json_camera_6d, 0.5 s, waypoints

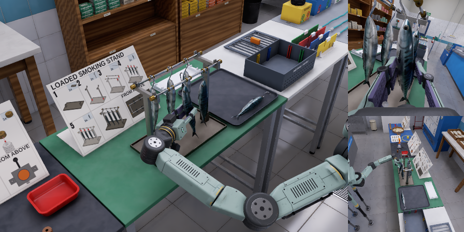R 48 -15 1266, 47 -49 74, 86 5 -51, 39. Base. Camera 947, -2 -79 -61
{"arm": {"position": [0.048, -0.015, 1.266], "rotation": [-0.214, -0.871, -0.443, 0.857, 0.050, -0.513], "gripper": 0.039}, "base": [0.000, 0.000, 0.000]}

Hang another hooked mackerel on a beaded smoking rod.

{"arm": {"position": [0.047, -0.012, 1.278], "rotation": [-0.095, -0.800, -0.592, 0.851, 0.243, -0.466], "gripper": 0.034}, "base": [0.000, 0.000, 0.000]}
